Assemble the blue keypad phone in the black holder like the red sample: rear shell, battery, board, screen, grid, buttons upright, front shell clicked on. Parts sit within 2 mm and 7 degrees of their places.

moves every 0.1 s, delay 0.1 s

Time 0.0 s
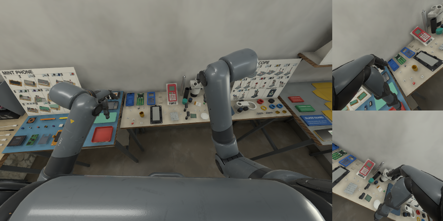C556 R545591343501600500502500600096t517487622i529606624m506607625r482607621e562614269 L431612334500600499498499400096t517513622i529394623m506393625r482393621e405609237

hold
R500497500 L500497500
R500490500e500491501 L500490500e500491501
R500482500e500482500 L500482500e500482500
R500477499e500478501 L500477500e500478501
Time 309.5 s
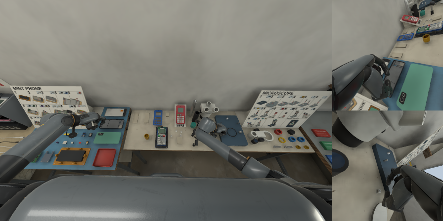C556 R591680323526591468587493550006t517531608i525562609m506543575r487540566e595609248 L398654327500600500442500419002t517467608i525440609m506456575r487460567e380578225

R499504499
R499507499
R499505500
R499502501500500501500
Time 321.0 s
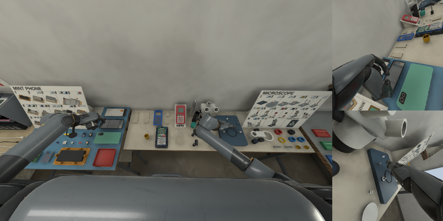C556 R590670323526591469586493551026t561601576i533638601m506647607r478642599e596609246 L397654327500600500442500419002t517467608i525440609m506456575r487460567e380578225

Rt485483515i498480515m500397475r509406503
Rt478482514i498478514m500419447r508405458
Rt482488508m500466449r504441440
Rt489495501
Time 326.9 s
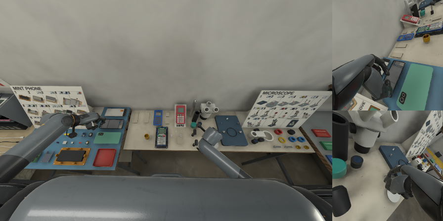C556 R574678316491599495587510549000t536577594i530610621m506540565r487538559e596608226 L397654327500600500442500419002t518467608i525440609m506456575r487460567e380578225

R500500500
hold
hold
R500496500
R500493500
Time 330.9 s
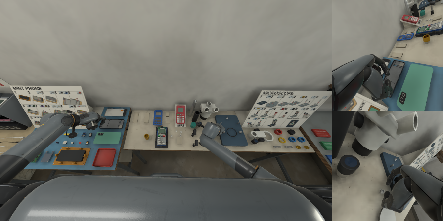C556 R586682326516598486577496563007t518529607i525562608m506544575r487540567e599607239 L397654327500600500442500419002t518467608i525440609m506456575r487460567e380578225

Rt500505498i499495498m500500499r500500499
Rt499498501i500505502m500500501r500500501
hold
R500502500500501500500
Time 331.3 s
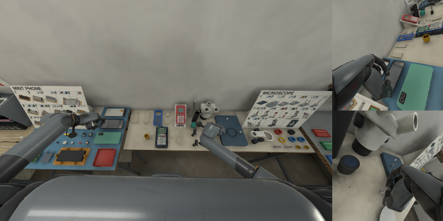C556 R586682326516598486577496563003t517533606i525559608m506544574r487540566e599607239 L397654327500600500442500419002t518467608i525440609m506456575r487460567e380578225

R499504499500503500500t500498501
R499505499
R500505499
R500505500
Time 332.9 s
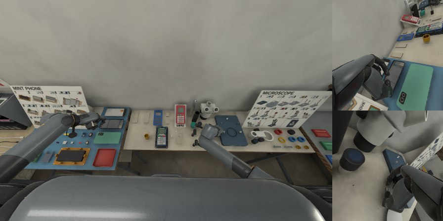C556 R586687326515598486579496561007t517530608i525562609m506544575r487540567e596609240 L398654327500600500442500419002t518467608i525440609m506456575r487460567e380578225

R500499500
R500498500
hold
hold
hold
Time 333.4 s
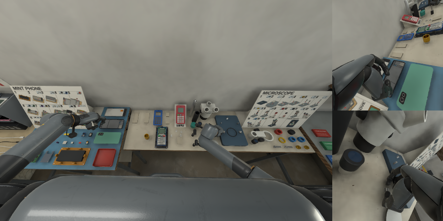C556 R586686326515598486579496561007t517530608i525562609m506544575r487540567e596609240 L397654327500600500442500419002t518467608i525440609m506456575r487460567e380578225

R502500500
R503500499
hold
hold
hold
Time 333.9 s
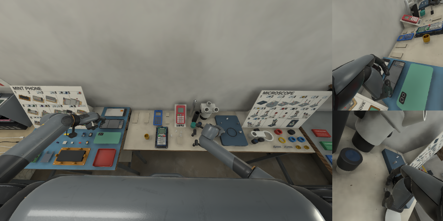C556 R587686325515598486579496561007t517530608i525562609m506544575r487540567e597609240 L397654327500600500442500419002t518467608i525440609m506456575r487460567e380578225

Rt500505500i499494500
hold
hold
Rt500503500i499494499
Rt500502500i499494500
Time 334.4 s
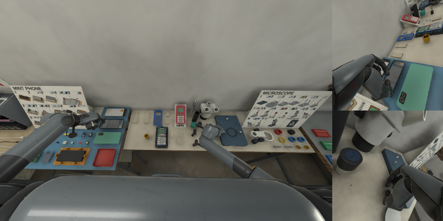C556 R587686325515598486579496561000t517534608i525557609m506544575r487540567e597609240 L397654327500600500442500419002t518467608i525440609m506456575r487460567e380578225

Rt500498500i500499500
R500500500t501501498i500498498m500500499r500500499
Rt501502498i500498497m500500497r500500497
Rt501505498i500496498
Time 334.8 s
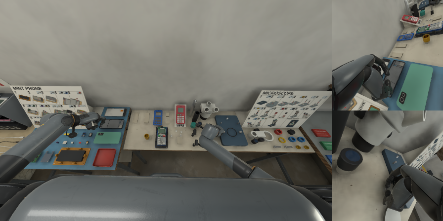C556 R587686326515598486579496561000t517534608i525554609m506544575r487540567e597609240 L398654327500600500442500419002t517467608i525440609m506456575r487460567e380578225

Ri500497499m500500497r500500497
Rm500500497r500500497
Rt501503499m500500497r500500497
Rt500503499m500500497
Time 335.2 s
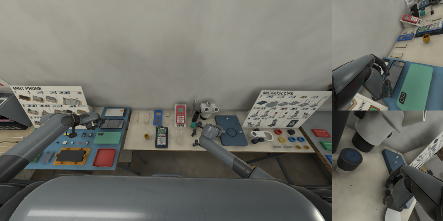C556 R587686326515598486579496561000t517535607i525554609m506544571r487540563e597609240 L398654327500600500442500419002t518467608i525440609m506456575r487460567e380578225

R500500500
R500499500m500500498r500501499
R500497500
R500496500
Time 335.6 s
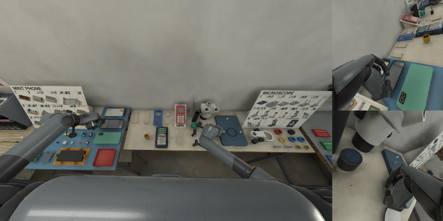C556 R587686325515598486579496561000t517535608i525554609m506544568r487541560e597609240 L397654327500600500442500419002t518467608i525440609m506456575r487460567e380578225

R500493500
R500489500
R500480500500499500500
R498468501500497500500
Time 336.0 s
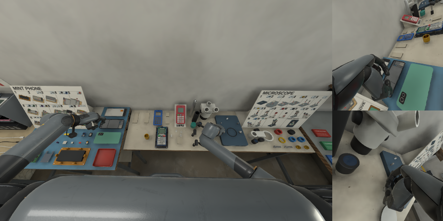C556 R587682325515598486579496562000t517535608i525554609m506544567r487541560e598608239 L397654327500600500442500419002t518467608i525440609m506456575r487460567e380578225

R493459503500493500500e514489497
R487454505500487500500e518486499
R482459507500480500500
R477469508500474500500
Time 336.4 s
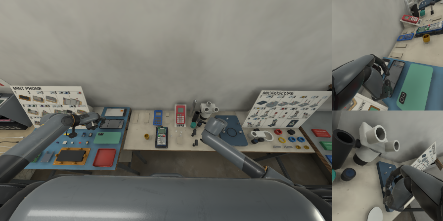C556 R583664327517598489568496573000t517535608i525554609m506544567r487541560e603604238 L397654327500600500442500419002t518467608i525440609m506456575r487460567e380578225

R474481508500471500500
R473490508500470501500
R473497507500470501500
R473499506500470501500e513484507
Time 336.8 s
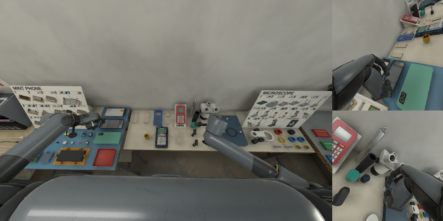C556 R571656331521598497531496595000t517535608i525554609m506544567r487541560e610598238 L398654327500600500442500419002t518467608i525440609m506456575r487460567e380578225

R474501504500470501500e512484509
R474501504500469501500e511485509
R474501503500470501500e510486510
R474500502500470501500e509485512
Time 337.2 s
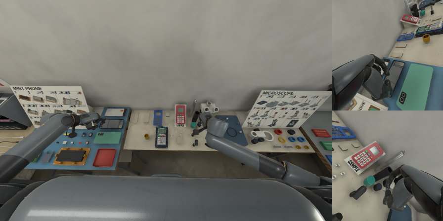C556 R560656334520598506485497599000t517535608i525554609m506544567r487541560e615592242 L397654327500600500442500419002t518467608i525440609m506456575r487460567e380578225

R475500501500470501500e508484515
R476500501500470501500
R475501500500470501500
R475501500500470501500
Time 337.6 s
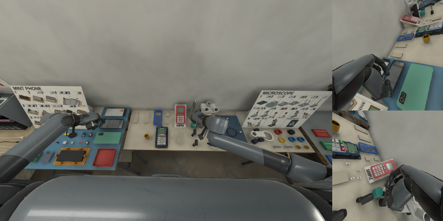C556 R548656334516598515442497582000t517535608i525554609m506544567r487541560e618585249 L397654327500600500442500419002t518467608i525440609m506456575r487460567e380578225

R476500499500470501500
R476500498499470501500
R476501497499470501500
R476501497499470501500
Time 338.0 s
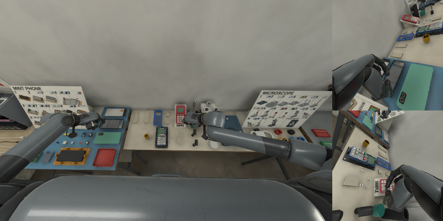C556 R537656334508598520412497548000t517535608i525554609m506544567r487541560e619577260 L397654327500600500442500419002t518467608i525440609m506456575r487460567e380578225

R476500496499470501500
R477500495499470501500
R478500494499470500500
R480500495500472500500
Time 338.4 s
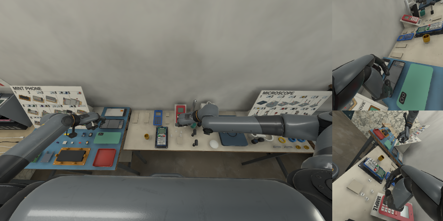C556 R526657332497598521400496504000t517535608i525554609m506544567r487541560e615564279 L397654327500600500442500419002t518467608i525440609m506456575r487460567e380578225

R479500494500472500500e477490529
R477500492499471499500e481511517
R475499489499470500500e480516515
R475498490499470500500
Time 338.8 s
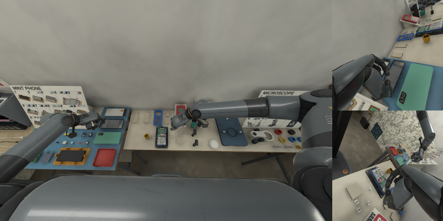C556 R516656328489598518408497462000t517535608i525554609m506544567r487541560e605559293 L398654327500600500442500419002t518467608i525440609m506456575r487460567e380578225

R475499490499470500500
R475500489499469500500
R476501488500470500500
R476502487500470500500e465508517
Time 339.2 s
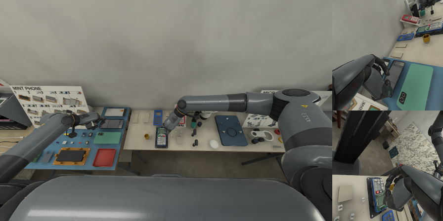C556 R505656323482598510435496424000t517535608i525554609m506544567r487541560e594565299 L398654327500600500442500419002t518467608i525440609m506456575r487460567e380578225

R477508487500471500500e460509516
R478521487500473500500
R483532489500478500500
R489535492500486500500
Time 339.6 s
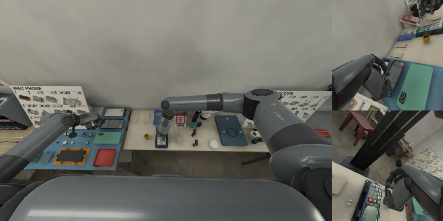C556 R495663317479598502472496404000t517535608i525554609m506544567r487541560e578571306 L398654327500600500442500419002t518467608i525440609m506456575r487460567e380578225

R495531496501494500500
R499522499501498500500
R501513500
hold
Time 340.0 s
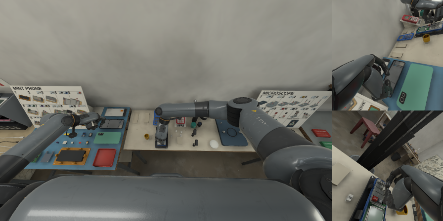C556 R492675316479598500481496402000t517535608i525554609m506544567r487541560e567580304 L397654327500600500442500419002t517467608i525440609m506456575r487460567e380578225

R500501500
hold
hold
R499501500500499500500
R497503501500498500500
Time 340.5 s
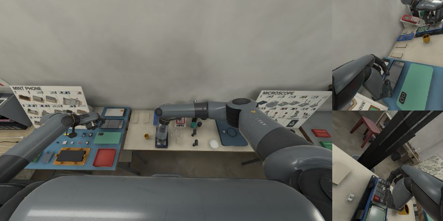C556 R493676316479598501481497402000t517535608i525554609m506544567r487541560e567581304 L398654327500600500442500419002t518467608i525440609m506456575r487460567e380578225

R498505501
R499506500e495500501
R500505500
R500503500
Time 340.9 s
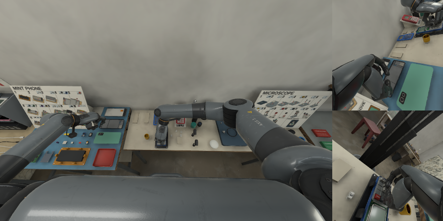C556 R492678316479598500483497402000t517535608i525554609m506544567r487541560e565581304 L398654327500600500442500419002t518467608i525440609m506456575r487460567e380578225

R500502500
hold
hold
hold
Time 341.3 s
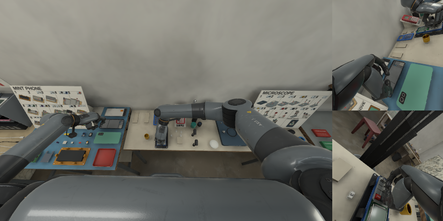C556 R492678316479598500483496402000t517534608i525553609m506544567r487541560e564582304 L397654327500600500442500419002t518467608i525440609m506456575r487460567e380578225

R500500500
hold
Rt502505498i500497499r500500499
hold
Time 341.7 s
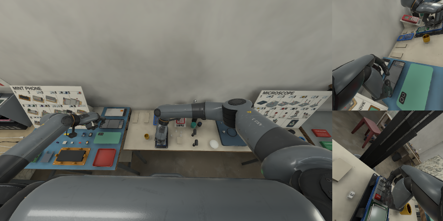C556 R492678316479598500483496402000t517534608i525553609m506544567r487541560e564581304 L397654327500600500442500419002t518467608i525440609m506456575r487460567e380578225

R500500500
hold
hold
hold
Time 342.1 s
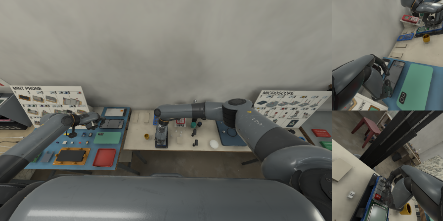C556 R492678316479598500483496402000t517534608i525554609m506544567r487541559e564581304 L398654327500600500442500419002t518467608i525440609m506456575r487460567e380578225

Rt501504498
Rt500502499i500499499
Rt500499500i500501500
hold
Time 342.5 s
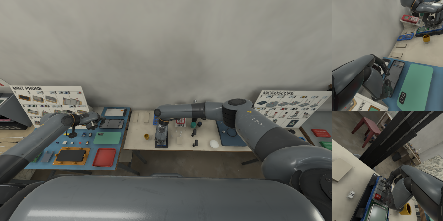C556 R492678316479598500483497402000t517535608i525554609m506544567r487541559e564581304 L398654327500600500442500419002t518467608i525440609m506456575r487460567e380578225

Rt500498500i500502500
Rt500497500i500503500
Rt500497500i500504500
Rt500499500i500504501
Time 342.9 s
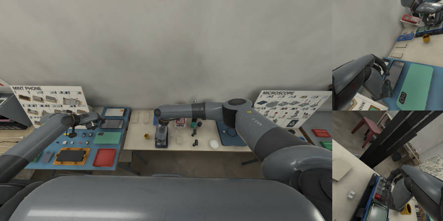C556 R492678316479598500483497402001t517532608i525556609m506544567r487541559e564581304 L398654327500600500442500419002t517467608i525440609m506456575r487460567e380578225

hold
hold
hold
hold
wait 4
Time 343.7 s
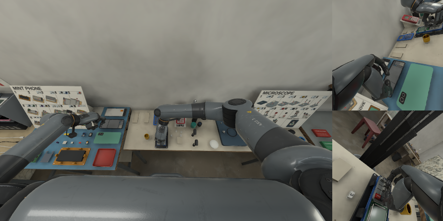C556 R492678316479598500483496402003t517532608i525558609m506544567r487541559e564581304 L398654327500600500442500419002t518467608i525440609m506456575r487460567e380578225

hold
hold
hold
hold
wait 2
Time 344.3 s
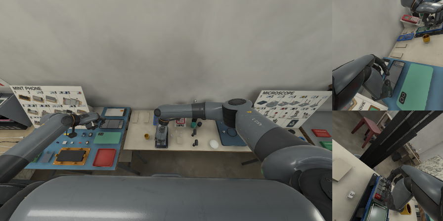C556 R492678316479598500483496402003t517532608i525558609m506544567r487541559e564581304 L398654327500600500442500419002t518467608i525440609m506456575r487460567e380578225

hold
hold
hold
Ri500500501
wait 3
Ri500501500
R502500501t500498500i500505500m500500501r500500501
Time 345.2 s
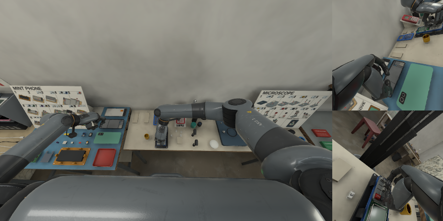C556 R492678316479598500483496402003t517532608i525558610m506544567r487541559e564581304 L398654327500600500442500419002t518467608i525440609m506456575r487460567e380578225

R507497503500500502500t501496500i501508500m500500504r500499504
R514496507500500505500i501508500m500500506r500499505
R526498513500500508500t500498500i500503500m500500506r500499505
R535502517500499511500r500500504
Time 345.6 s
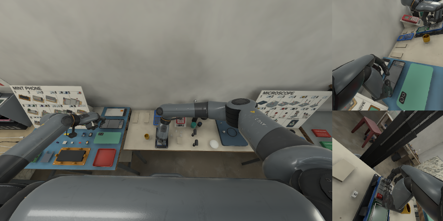C556 R495677317476597500483496402009t517529608i526565609m506544571r487540562e568581304 L398654327500600500442500419002t517467608i525440609m506456575r487460567e380578225

R535507517500499512500i500498500m500500502
R528511514500499509500e512505492
R515512508500500505500e501505496
R505511503500500502500
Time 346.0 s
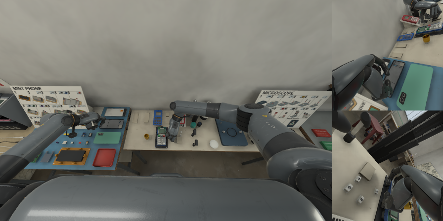C556 R508679324461592500485494401010t517528608i526564609m506544574r487540566e576583300 L397654327500600500442500419002t517467608i525440609m506456575r487460567e379578225

hold
hold
R501500500
hold
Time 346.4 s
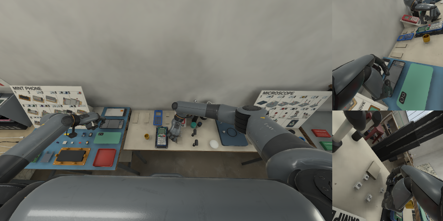C556 R510682325459591500485493401009t517528608i525564609m506544574r487540566e576585299 L398654327500600500442500419002t517467608i525440609m506456575r487460567e380578225

hold
hold
R499501500500502500500
R499503500501504500500
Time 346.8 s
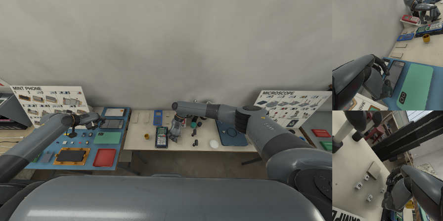C556 R510682325460591500485493401009t517528608i525564609m506544574r487540566e576585299 L398654327500600500442500419002t518467608i525440609m506456575r487460567e380578225

R500505500501504500500
R500505500
R499505500
R499506500
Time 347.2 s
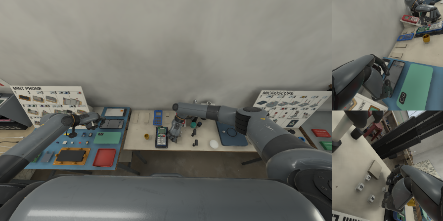C556 R509684325460591503480494402009t517528608i525564609m506544574r487540566e576586298 L397654327500600500442500419002t517467608i525440609m506456575r487460567e380578225

R500506499
R501506499
R501505500
R501499500
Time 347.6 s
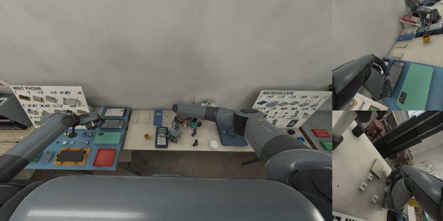C556 R509687325460591502480494402009t517528608i525564609m506544574r487540566e575587298 L398654327500600500442500419002t518467608i525440609m506456575r487460567e380578225

R501499501
Ri500501500
hold
hold
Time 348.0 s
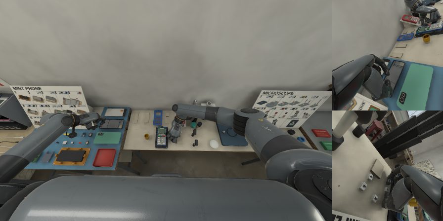C556 R509686325460591503480494402009t517528608i526564609m506544574r487540566e575587298 L397654327500600500442500419002t518467608i525440609m506456575r487460567e380578225

hold
R500499500
hold
R500499500
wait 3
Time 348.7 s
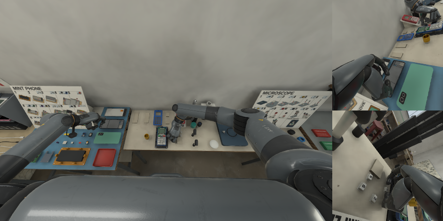C556 R509686325460591503480494402009t517528608i526564609m506544574r487540566e575587298 L398654327500600500442500419002t518467608i525440609m506456575r487460567e380578225

Rt500505500i499495500
hold
hold
Ri499495500
Rt500501500i499495500
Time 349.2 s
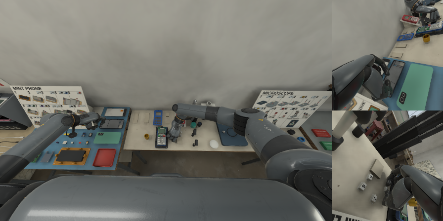C556 R509686325460591503480494402003t517533608i525560609m506544574r487540566e575587298 L397654327500600500442500419002t518467608i525440609m506456575r487460567e380578225

Rt500502500i499495500
Rt500499499i500499499
Rt501502498i500498498m500500499r500500499
Rm500500497r500500497
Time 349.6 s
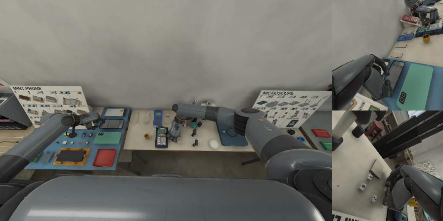C556 R509686325460591503480494402001t517533608i525556609m506544574r487540566e575587298 L397654327500600500442500419002t518467608i525440609m506456575r487460567e380578225

Rt501504499i500497499
Rm500500497r500500497
Rm500500497r500500497
R500500500m500500497
